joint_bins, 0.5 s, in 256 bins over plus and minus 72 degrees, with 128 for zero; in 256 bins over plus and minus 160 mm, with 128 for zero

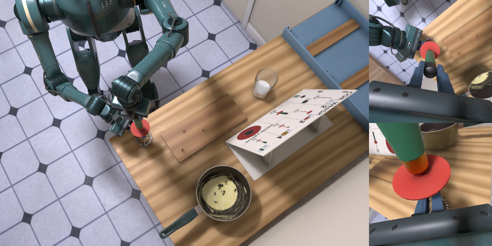R joints 36 1 -35 94 -145 61 -10, 557 96 75, 53 71 -46, 80 -60 -1, 7. L joints 111 12 -87 54 -78 109 -164, 552 90 266, -1 2 -100, 47 88 1, 26. Torso joints 332. Base. Camera 980 149 1331, -32 8 -94, 21 98 1

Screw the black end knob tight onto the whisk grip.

128 128 128 128 128 128 128 1 128 128 128 127 128 128 128 93 128 128 128 128
